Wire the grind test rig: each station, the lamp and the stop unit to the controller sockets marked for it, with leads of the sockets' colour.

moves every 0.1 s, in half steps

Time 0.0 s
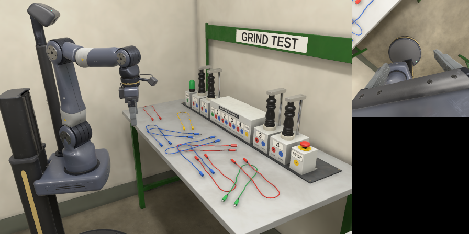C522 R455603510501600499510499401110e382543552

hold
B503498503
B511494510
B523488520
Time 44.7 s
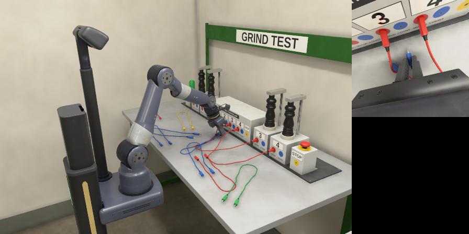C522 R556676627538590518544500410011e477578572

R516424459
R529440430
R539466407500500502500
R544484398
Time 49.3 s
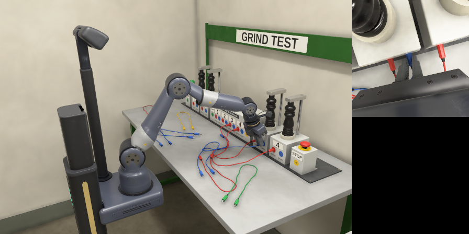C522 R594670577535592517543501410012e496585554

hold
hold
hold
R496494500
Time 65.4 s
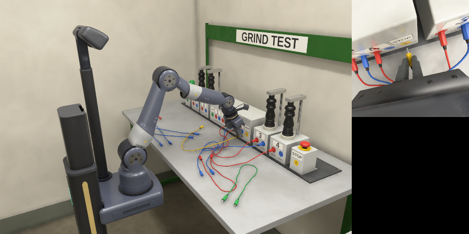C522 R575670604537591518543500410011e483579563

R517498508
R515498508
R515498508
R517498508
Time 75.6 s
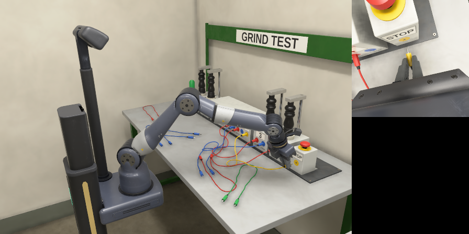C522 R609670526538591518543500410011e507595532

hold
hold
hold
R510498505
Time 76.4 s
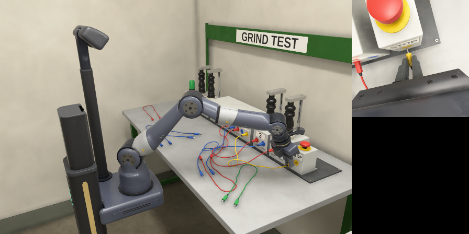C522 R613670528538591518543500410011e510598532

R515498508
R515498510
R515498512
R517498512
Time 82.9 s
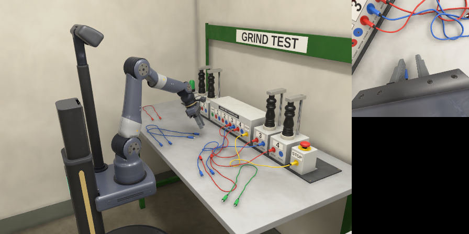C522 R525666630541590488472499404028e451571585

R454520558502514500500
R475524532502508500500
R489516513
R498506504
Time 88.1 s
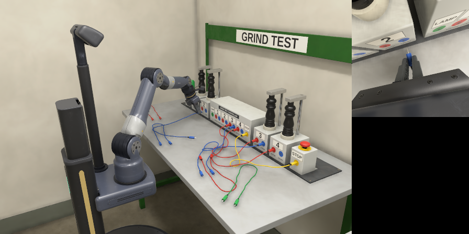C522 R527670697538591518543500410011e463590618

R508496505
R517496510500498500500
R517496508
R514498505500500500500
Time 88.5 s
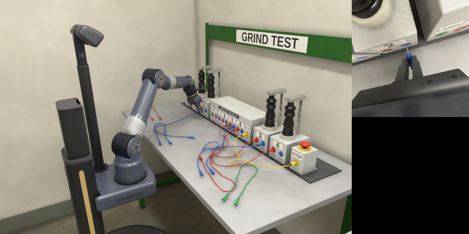C522 R530670699537591518544500410011e465592620

R514496505
R516498506
R518498506
R519498508
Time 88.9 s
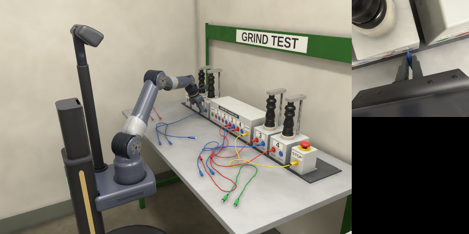C522 R532670700537591518544500410011e467595621

R521498508
R523498510
R519498508
R516498506
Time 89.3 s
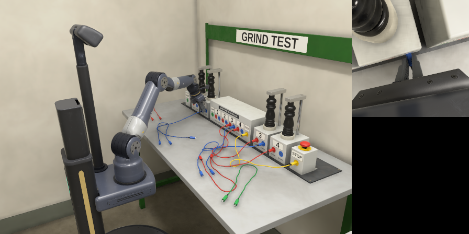C522 R534670701536592517544499410011e469597623

R508498503
R502498500
R500498498
hold
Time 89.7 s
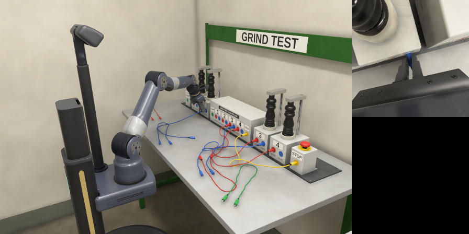C522 R534670701537591518544500410011e468596622

hold
R500498498500500500500
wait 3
R500498498500500500517
hold
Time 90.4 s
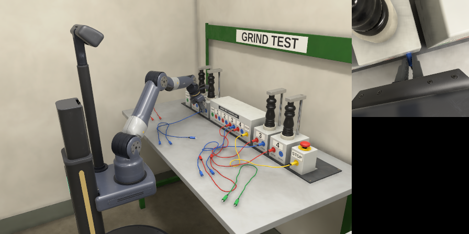C522 R534670701537591518544500410012e468596622

hold
hold
R498496496
R493482491
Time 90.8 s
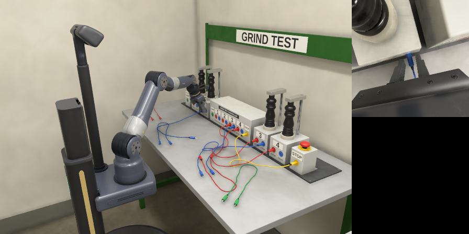C522 R534670701537591517544500410028e468596622

R483464484
R472454461502508498500
R462452434502518498500
R463468408500526500500
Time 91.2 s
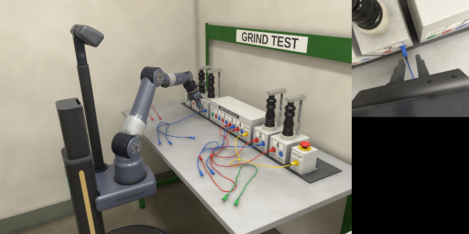C522 R529661693539591516538500407028e463587615

R468494390498530500500
R473510383498532500500
R473510383500532500500
R473510381500532500500
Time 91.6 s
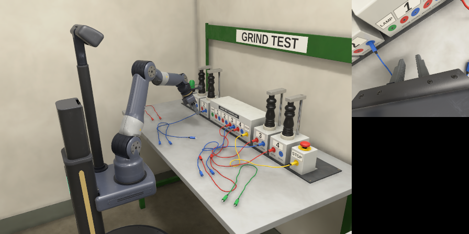C522 R522662669541591507516500401028e455577600

R475510383500532500500
R475512385498532500500
R473512385498532500500
R475516389498530498500
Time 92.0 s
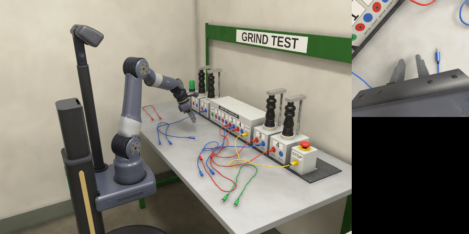C522 R517665645542591497492500400028e448571587

R478522395500530500500
R483528426500522500500
R490532457498514500500
R498524484
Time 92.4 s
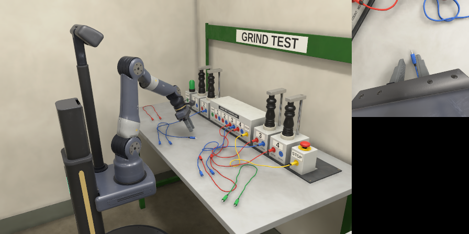C522 R513670629542590490477500403028e445569581

hold
hold
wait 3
R500500500
hold
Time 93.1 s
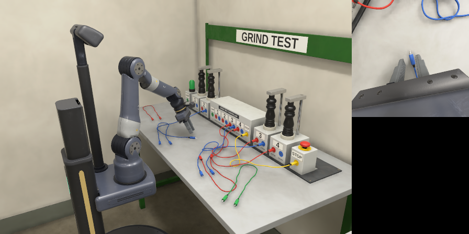C522 R513672628541590489475500403028e445569582

hold
R498516500
R494534499502502500500
R496540500
R498534500
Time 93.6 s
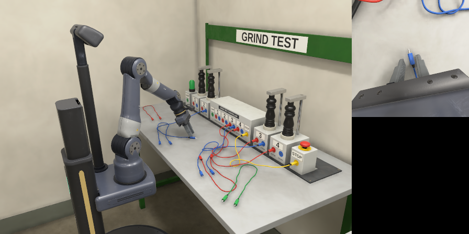C522 R512678628541590489474500403028e447570585

R500524498
R500512498
R500504498
hold
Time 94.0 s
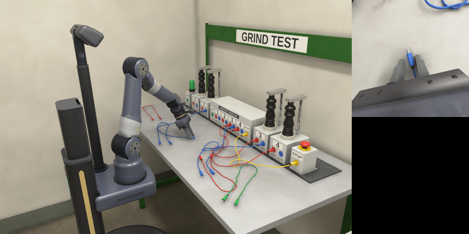C522 R512681628541590489474500403028e449571587

hold
R498498498500500500472
hold
hold
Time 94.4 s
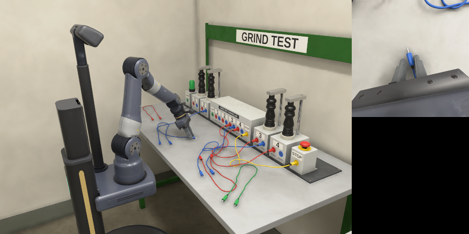C522 R512681628541590489474500403017e449571587

hold
hold
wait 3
R500480500500496500500
R504456500500490500500
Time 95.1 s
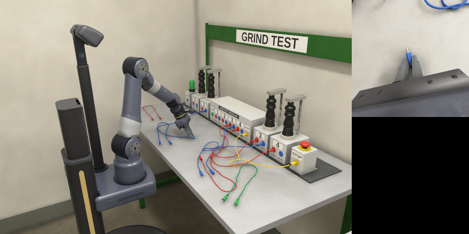C522 R512681628541590489475500403011e448571586

R518434506500478500500
R537424516500464500500
R566444527500454502500
R591474537500450502500
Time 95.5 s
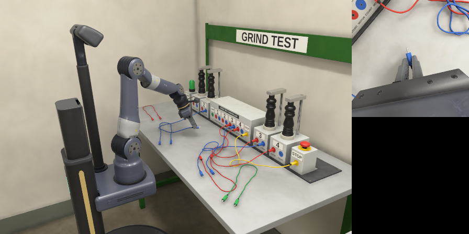C522 R520666632542591500500500400011e446569580

R604494544500450500500
R602500544502452498500
R596508542502456498500
R587514537500462498500
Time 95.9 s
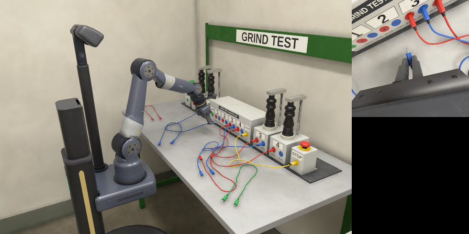C522 R542666641539591515534500406011e460574587

R564520528500478500500
R538520518500492500500
R517512508
hold
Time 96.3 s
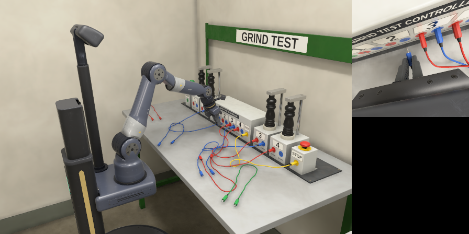C522 R552670646538591518544500410011e468579592

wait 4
R498498498
hold
R498498498
hold
hold
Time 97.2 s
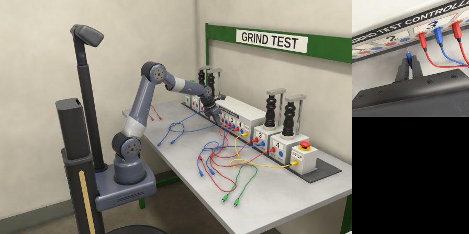C522 R552670645538591518543500410011e468578592

R508498503
R518498506502500498500
R520498506
R518498506
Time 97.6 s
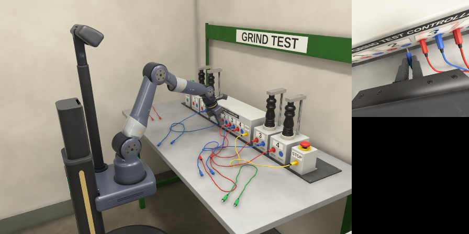C522 R555670647538590519543500410011e470580592

R515500508
R515498508
R515498508
R517498508
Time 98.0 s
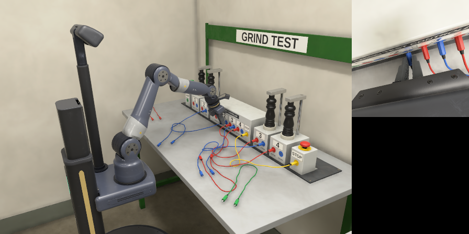C522 R558670648538591518543500410011e473581594

R519498508
R521498510
hold
R515498508
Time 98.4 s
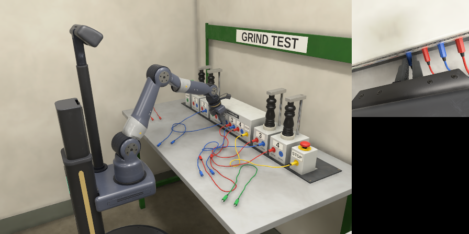C522 R559670649537591518543500410011e474583595

R508498503
R502498500
R500498500
hold
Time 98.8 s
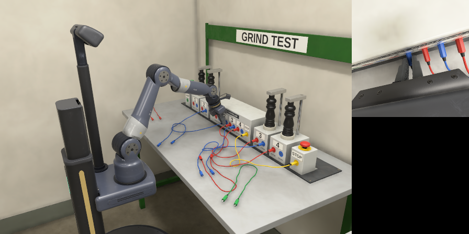C522 R559670649538591519543500410011e474582595

hold
R502498500500500498517
hold
hold
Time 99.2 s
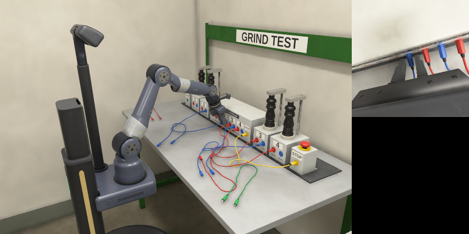C522 R560670649538590518543500410028e474582595

R498498498
R492488495
R483470488
R471456471500490500500
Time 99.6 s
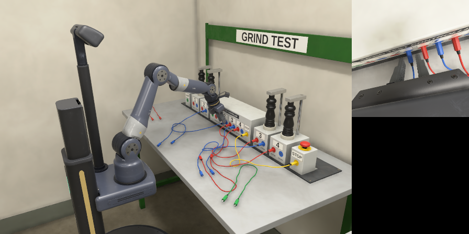C522 R558667648539590518543500410028e472581593

R457452446500476500500
R449462421502464500500
R449484405502456500500
R454502397500452500500
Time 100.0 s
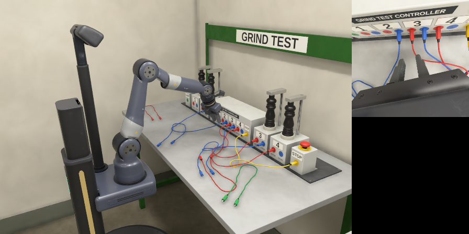C522 R548660633533590528564500423028e461573581

R454510393500450500500
R454510393500450500500
R456510395500450500500
R454510393498450500500
